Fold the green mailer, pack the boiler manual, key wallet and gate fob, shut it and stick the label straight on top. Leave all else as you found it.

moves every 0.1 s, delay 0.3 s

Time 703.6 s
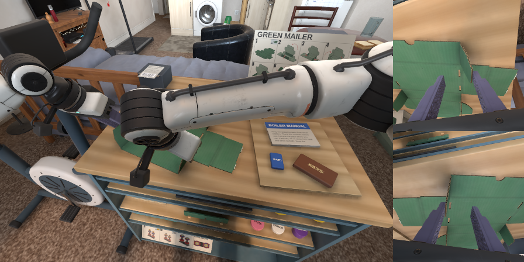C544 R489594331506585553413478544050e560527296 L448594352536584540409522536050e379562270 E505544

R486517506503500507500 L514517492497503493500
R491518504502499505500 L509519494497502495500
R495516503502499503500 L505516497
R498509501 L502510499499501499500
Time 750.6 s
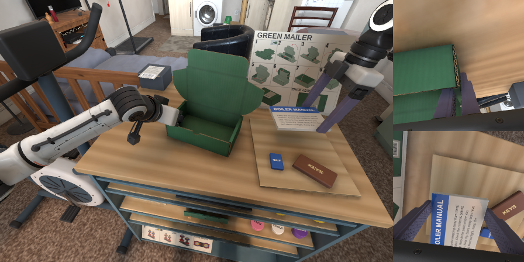C544 R588585352483599501492500400104e610532278 L486602373531569566410500543009e403571289 E505544

R460499466499511501500
R460500466499511501500
R459499470499510501500
R457500486499508501500
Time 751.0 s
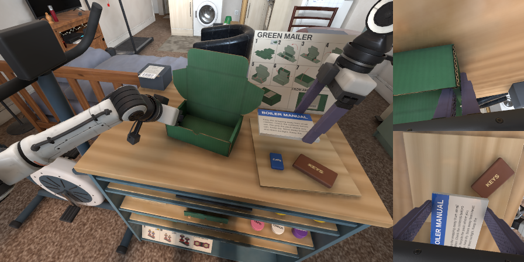C544 R570581336484599505475501403104e619531270 L486601373531569566410500543009e403570289 E505544

R454500505499506501500
R453501518499504501500e466495531
R454501526500503501500e462493530
R459503532
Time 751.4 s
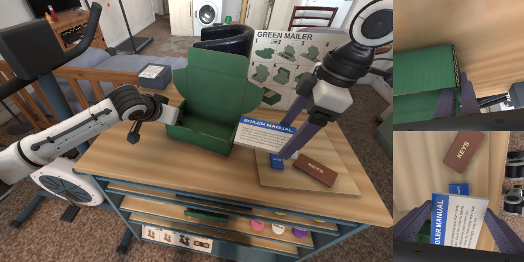C544 R551581327484599507462500408104e614530275 L486601373531569566410500543009e403570289 E505544

R463506535501501500500
R466509537501501500500
R470510537
R480512530
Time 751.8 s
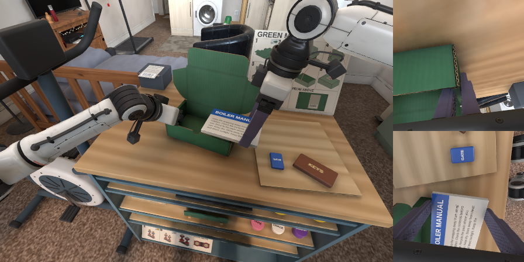C544 R532582339484599506458499409104e596529287 L486601373531569566410500543009e403570289 E505544

R489514520
R497512510
R500510504
R501509501
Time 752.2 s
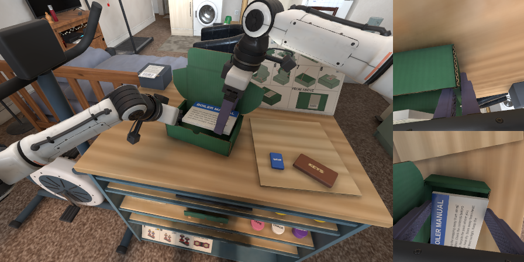C544 R521587353485599506457499410104e580531293 L486601373531569566410500543009e403570289 E505544

R501508501
R501505501
hold
R500501500
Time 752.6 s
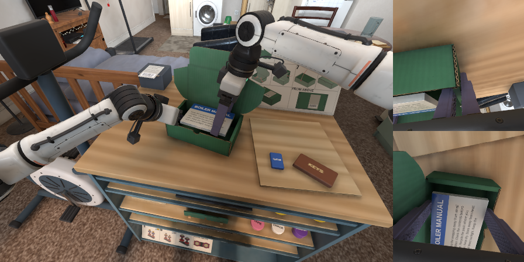C544 R520591354484599507457500409104e580533294 L486601373531569566410500543009e403570289 E505544

hold
R500501500
R500507501499500499500
R500514501499500498500
R500519500498500497500
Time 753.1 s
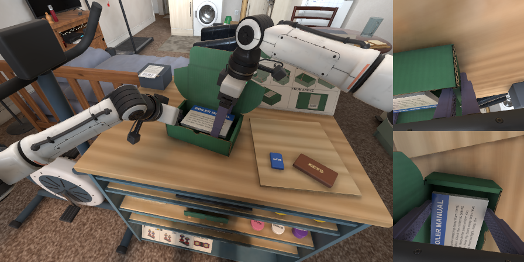C544 R520592354485599507457500410104e580533294 L486601373531569566410500543009e403570289 E505544

R500521500498500496500
R500519501498500497500e490503503
R500515501498500497510
R501509501499500498506
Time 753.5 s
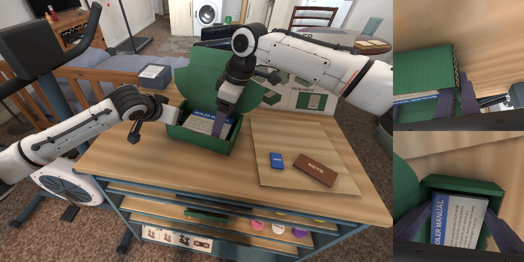C544 R520598354489599505457500410104e577536295 L486601373531569566409500542009e403570289 E505544

hold
hold
hold
hold
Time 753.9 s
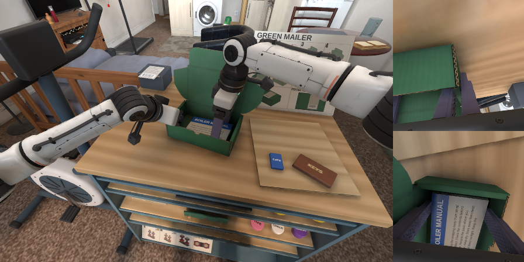C543 R520603354492600502458499409104e574537295 L486602374530569566409500542009e404571289 E505544

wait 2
R500498502503501503500
R500486501505501506490 L501503499499500500500
R500469499504501506490
R502457494503501505490 L499503499
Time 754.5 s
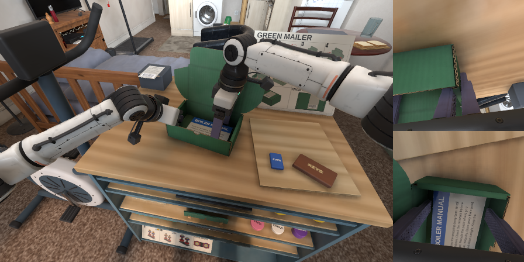C544 R520602354492600502458498409108e575537295 L486601374530569566409500542009e404571289 E505544

R512460483501502503490
R526474474500503501485
R534484470499504500500e544492480
R538492469499504500500e543495478
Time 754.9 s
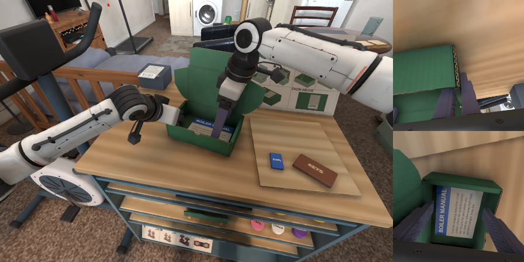C544 R521589352484598508457500410098e585531292 L486602373531569565409501542009e404570289 E505544

R541498471499505500500e542500475
R543503473498506500500e539503473
R544506475498507500500e536503471
R544507477499507499500e534504469
